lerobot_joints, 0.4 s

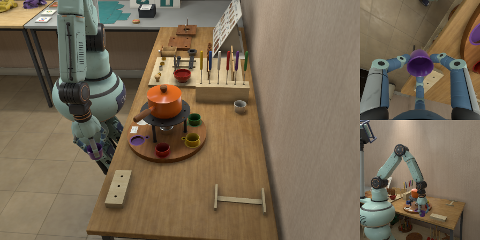R joints 79 32 121 21 28 -97, 78 -410 90, 5 2 -100, 100 0 5, 46, tips 0 -31 146, 27 16 146, -27 15 146. Torso joints 298. Base. Camera 491 -1222 882, -9 78 -62, 100 9 -3
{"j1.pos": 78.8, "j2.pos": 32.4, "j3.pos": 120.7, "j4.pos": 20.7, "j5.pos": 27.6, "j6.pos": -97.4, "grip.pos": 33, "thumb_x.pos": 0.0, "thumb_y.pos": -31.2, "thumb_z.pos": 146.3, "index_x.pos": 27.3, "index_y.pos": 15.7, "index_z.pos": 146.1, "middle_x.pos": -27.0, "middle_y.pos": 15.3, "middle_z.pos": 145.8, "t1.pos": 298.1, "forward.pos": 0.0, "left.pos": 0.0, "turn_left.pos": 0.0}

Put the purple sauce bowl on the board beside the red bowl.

{"j1.pos": 78.8, "j2.pos": 32.4, "j3.pos": 120.8, "j4.pos": 20.7, "j5.pos": 27.6, "j6.pos": -97.5, "grip.pos": 22, "thumb_x.pos": 0.0, "thumb_y.pos": -14.2, "thumb_z.pos": 140.3, "index_x.pos": 8.1, "index_y.pos": 3.0, "index_z.pos": 138.1, "middle_x.pos": -9.0, "middle_y.pos": 4.7, "middle_z.pos": 138.3, "t1.pos": 298.1, "forward.pos": 1.5, "left.pos": 11.0, "turn_left.pos": 0.0}
